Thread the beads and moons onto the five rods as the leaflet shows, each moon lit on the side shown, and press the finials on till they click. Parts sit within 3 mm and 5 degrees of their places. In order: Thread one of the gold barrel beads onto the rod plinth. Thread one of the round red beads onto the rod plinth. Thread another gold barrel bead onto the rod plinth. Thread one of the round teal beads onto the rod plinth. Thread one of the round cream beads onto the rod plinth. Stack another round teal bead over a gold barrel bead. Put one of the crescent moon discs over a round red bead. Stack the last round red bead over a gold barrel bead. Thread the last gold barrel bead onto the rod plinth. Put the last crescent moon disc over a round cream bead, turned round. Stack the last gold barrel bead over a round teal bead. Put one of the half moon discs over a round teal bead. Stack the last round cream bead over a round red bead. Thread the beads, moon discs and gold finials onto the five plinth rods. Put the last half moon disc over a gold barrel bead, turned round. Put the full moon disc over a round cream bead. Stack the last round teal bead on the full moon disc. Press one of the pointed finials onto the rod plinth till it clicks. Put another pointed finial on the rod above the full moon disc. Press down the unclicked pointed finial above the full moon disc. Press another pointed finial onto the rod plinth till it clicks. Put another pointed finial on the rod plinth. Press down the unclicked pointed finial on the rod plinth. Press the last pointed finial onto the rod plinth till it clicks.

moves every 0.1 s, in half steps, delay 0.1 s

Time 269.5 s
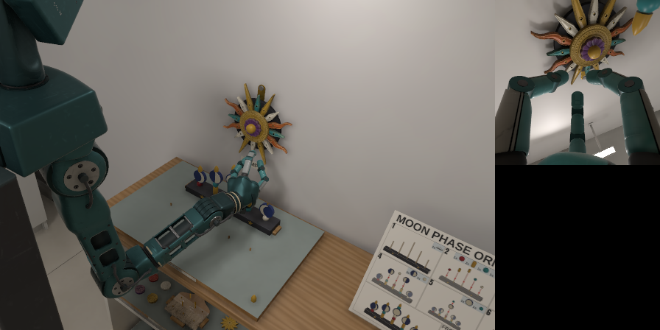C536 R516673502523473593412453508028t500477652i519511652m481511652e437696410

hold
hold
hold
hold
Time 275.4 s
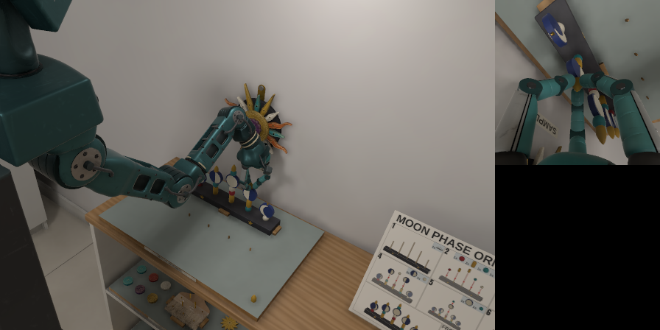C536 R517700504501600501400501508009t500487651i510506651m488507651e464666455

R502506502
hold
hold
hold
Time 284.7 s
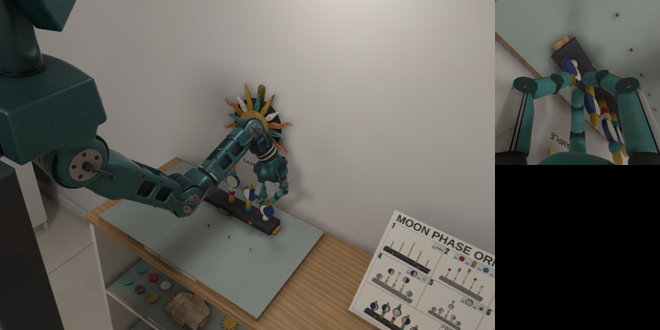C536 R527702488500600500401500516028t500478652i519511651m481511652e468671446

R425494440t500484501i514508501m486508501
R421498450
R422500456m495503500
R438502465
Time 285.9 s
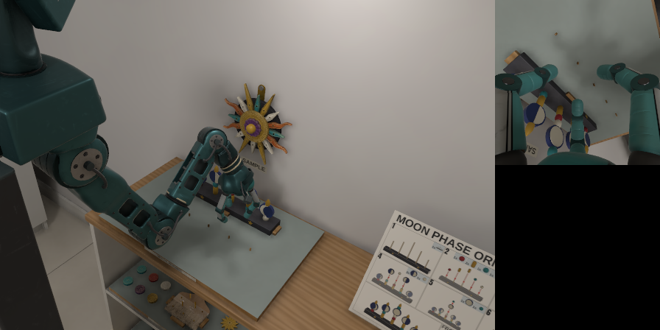C536 R505701473500600500401500516060t500462653i533519652m467519653e454684435

hold
hold
hold
hold
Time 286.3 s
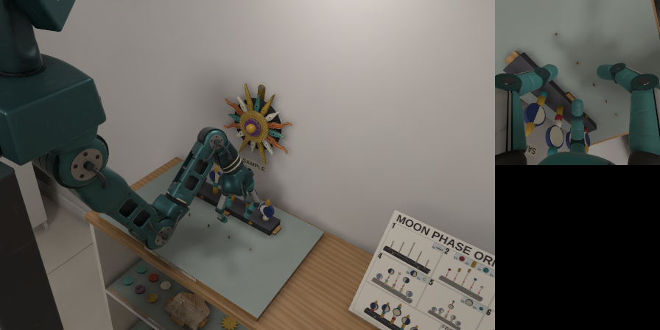C536 R505701473500600500401500516060t500462653i533519652m467519653e454684435

hold
hold
hold
hold
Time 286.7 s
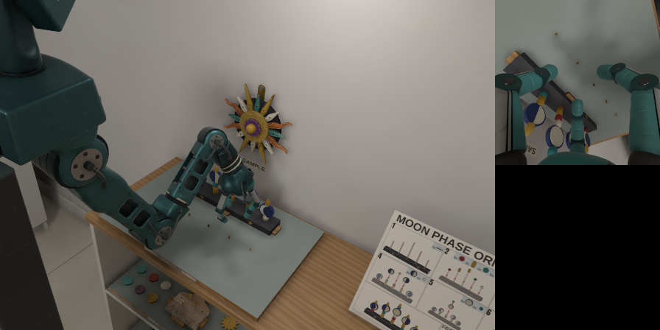C536 R505701473500600500401500516060t500462653i533519652m467519653e454684435

done
